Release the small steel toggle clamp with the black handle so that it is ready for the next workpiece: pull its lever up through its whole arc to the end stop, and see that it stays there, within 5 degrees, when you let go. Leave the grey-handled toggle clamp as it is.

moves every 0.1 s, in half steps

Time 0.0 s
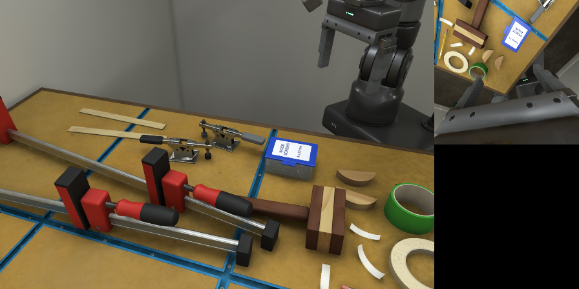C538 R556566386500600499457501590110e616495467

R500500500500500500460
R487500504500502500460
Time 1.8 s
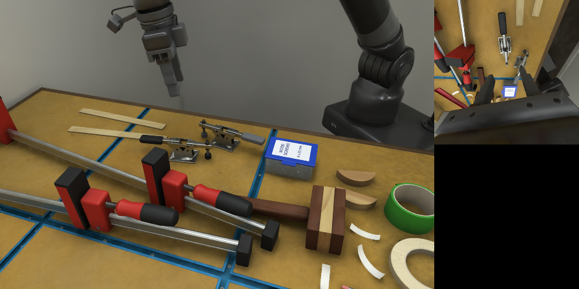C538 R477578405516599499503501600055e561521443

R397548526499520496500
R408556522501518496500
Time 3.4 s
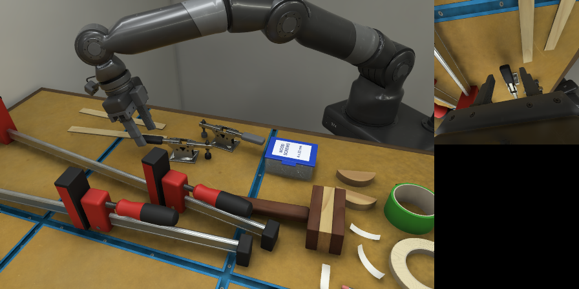C538 R456614409530595494519500598055e534553442

R508540497499500494460
R506528499499500496460
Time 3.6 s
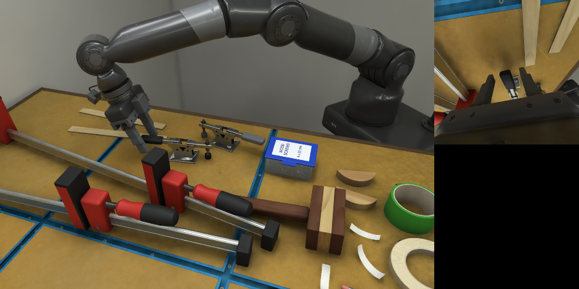C538 R456618409532594494520499598055e533555442

hold
R500502500500500498460
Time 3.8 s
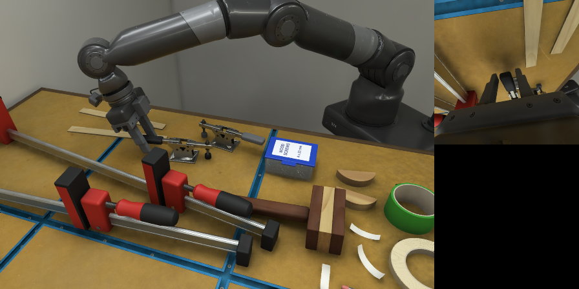C538 R457619408533594494520499598034e533555442

R500498500500500500462
hold
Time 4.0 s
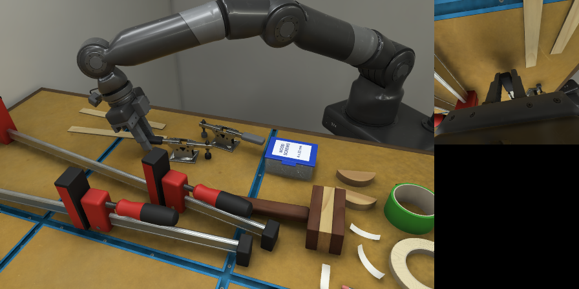C538 R457619409533594494520499598022e533556442

hold
hold
hold
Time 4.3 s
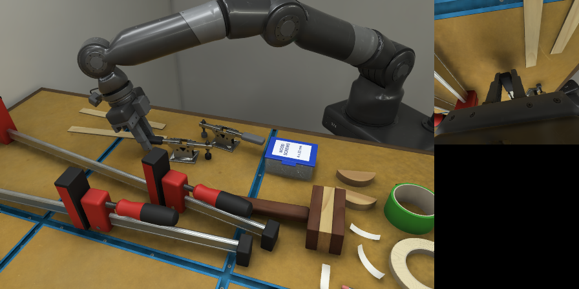C538 R457619408533594494520500598021e533555442

R500494500502500510500
R500488500503500520500
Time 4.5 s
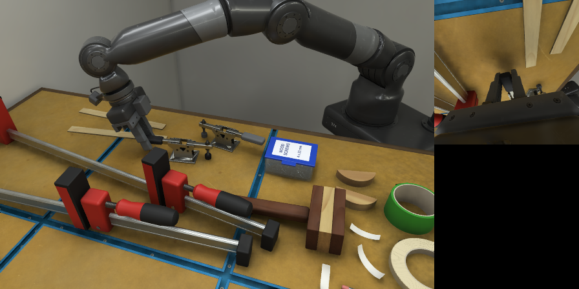C538 R457618408529596495520500598021e534554442

R502480500505500530500
R502478500508500535500
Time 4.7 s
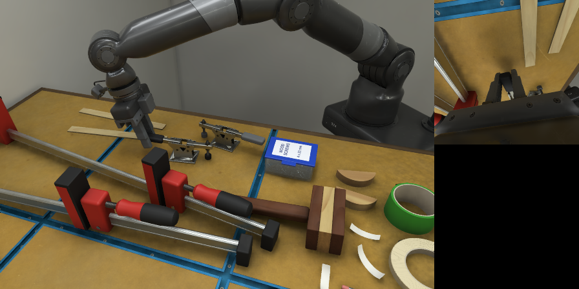C538 R457617408519598496520500598021e539546441

R504474499509500541500
R506476499509500541500
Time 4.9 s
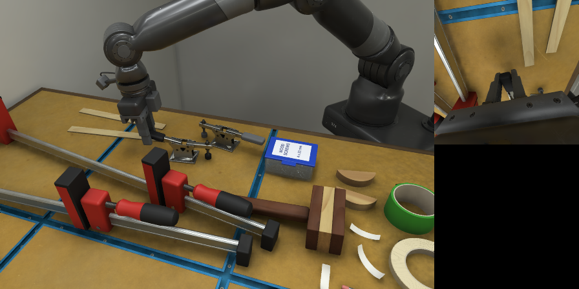C538 R457614408504600499520500598021e547537439

R508476499509500541500
R510478498507500541500
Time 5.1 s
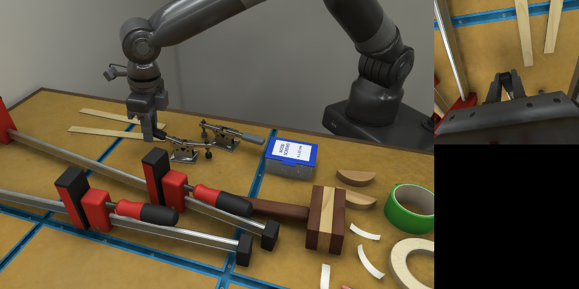C538 R458612408489599502520500598021e555529438

R512478498507500541500
R512478498509500541500
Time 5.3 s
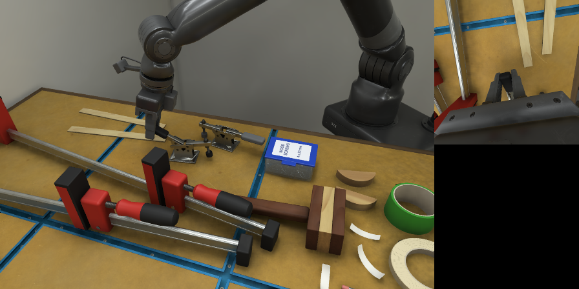C538 R459610408475597505520500598021e563523437

R514480498509500541500
R516482497509500539500
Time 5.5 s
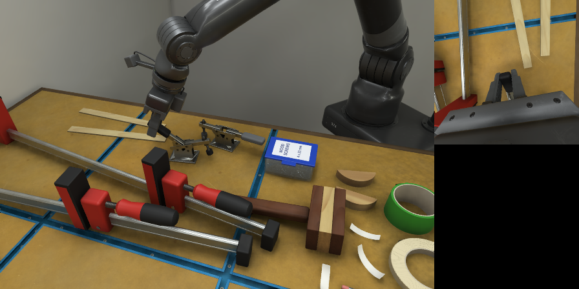C538 R460608408464593507520500598021e570518435

R516484497509500539500
R516486497508500537500e572484457
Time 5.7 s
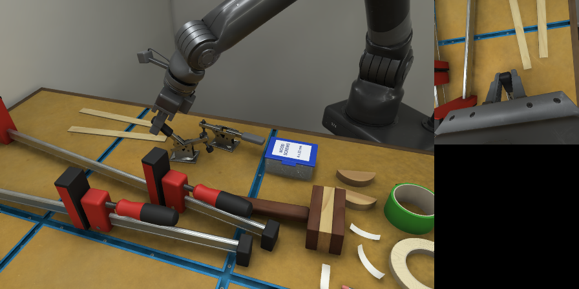C538 R461606408452587509520500598021e577515433

R516490497508500535500e567494452
R516492497507500529500
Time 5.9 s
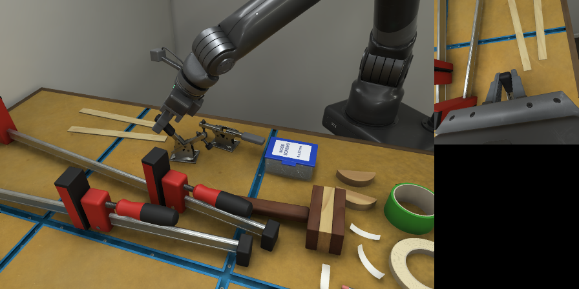C538 R463604407438578512519500598021e585514428

R512496498506502523500
R510498498505502515500
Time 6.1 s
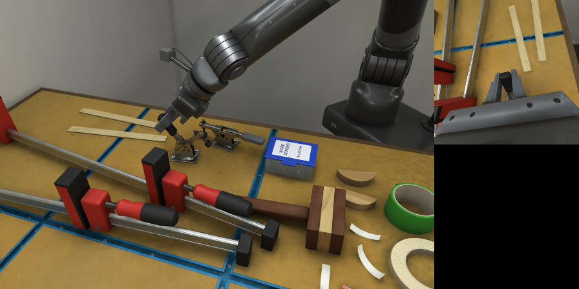C538 R464603407434574513519500598021e590514424

R506502497501500508500
hold
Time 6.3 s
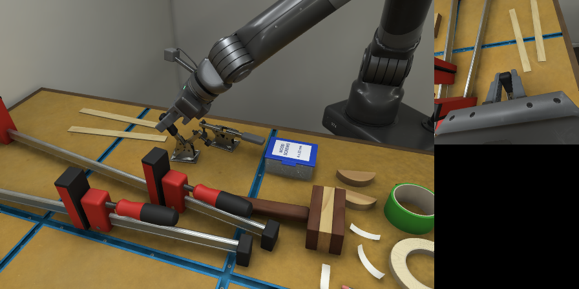C538 R465603407431571513519501598021e592515422

R500504500500500500500
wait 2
R500504500500502500517
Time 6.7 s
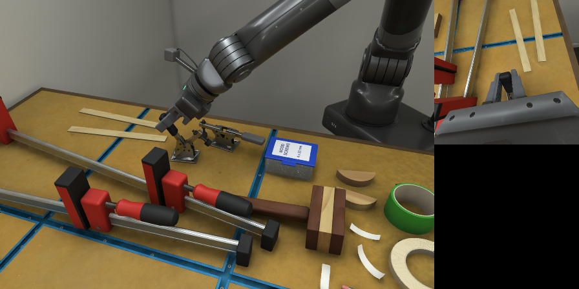C538 R465603407431571513519501598021e592515422

hold
hold
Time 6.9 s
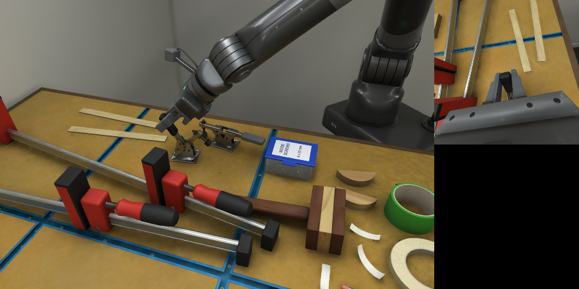C538 R465603407431571513520501598021e592515421

hold
hold
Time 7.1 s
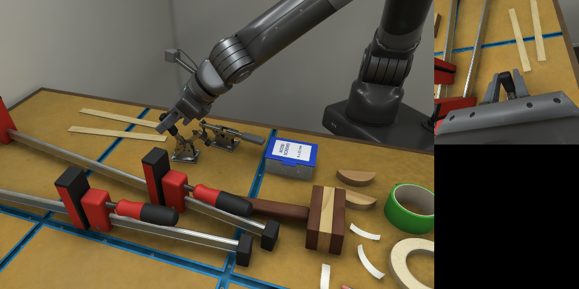C538 R465603407431571514520501598033e592515421

R498500500500500500500
R500498500500500498517
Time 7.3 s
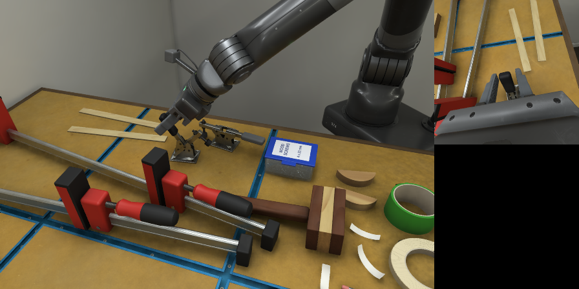C538 R465603407431571514520500598042e592515421

R510486496499500494500
R519470495498500486500
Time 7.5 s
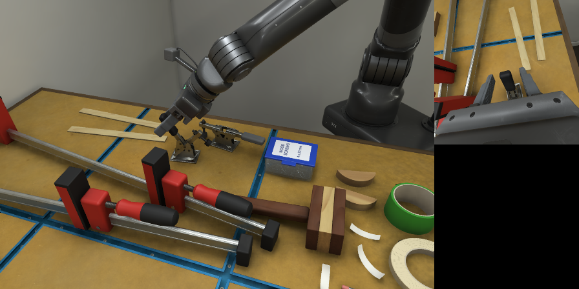C538 R466602407433573513520500598055e592514422

R528450495496500478500
R532438495495500472500
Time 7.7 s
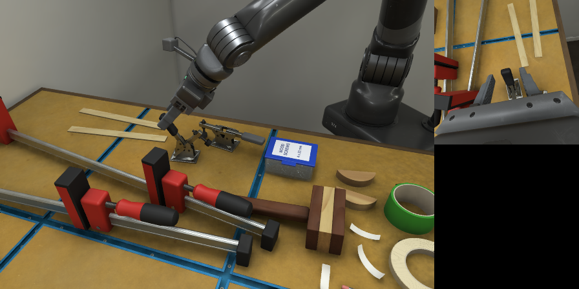C538 R468598406437577513520500598055e592511428

R532426495493500471500
R529422493493500469500
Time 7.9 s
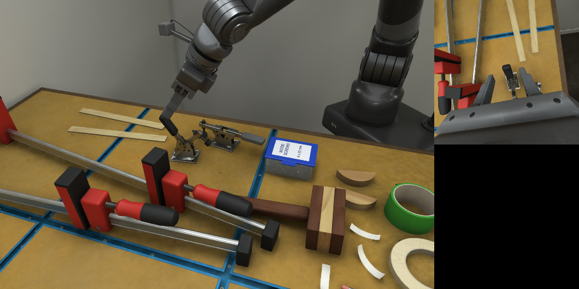C538 R472589406448585510520500598055e592508435

R524424496495500468500
R517432495495500470500
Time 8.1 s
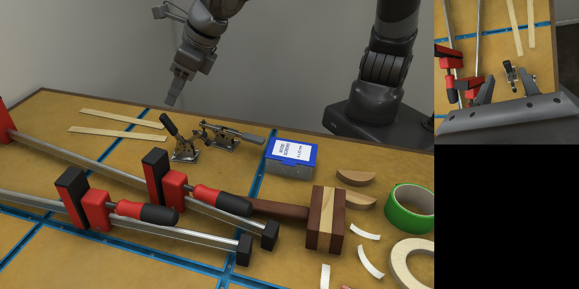C538 R475581405457590509520500598055e591507438

R512444498496500476500
R508458499495500483500
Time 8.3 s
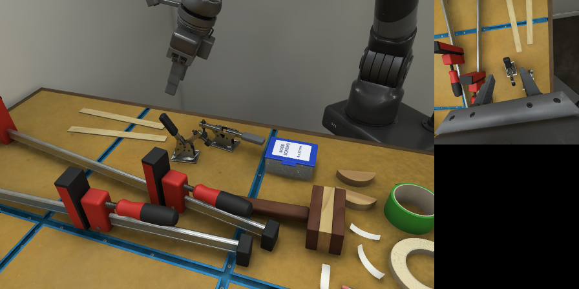C538 R476576405465593507520500598055e589507440

R504476499
hold
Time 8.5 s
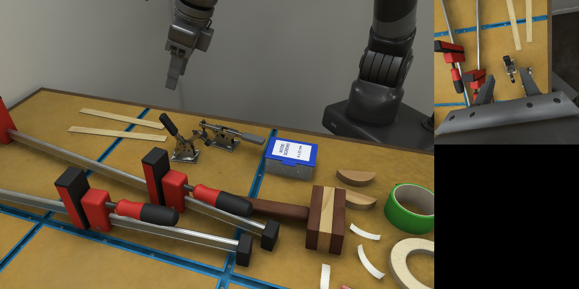C538 R476574405467594506520500598055e588507441

hold
hold
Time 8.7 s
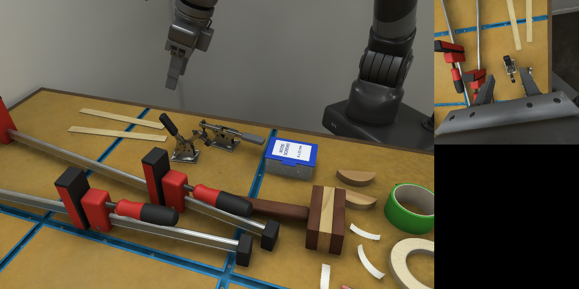C538 R476574405467594506520500598055e588507440

hold
hold
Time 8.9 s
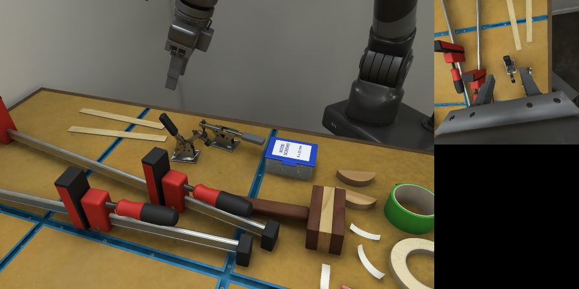C538 R476574405467594506520500598055e588507440

hold
hold
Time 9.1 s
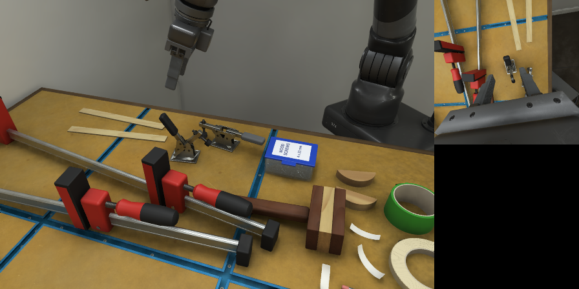C538 R476574405467594506520500598055e588507440

hold
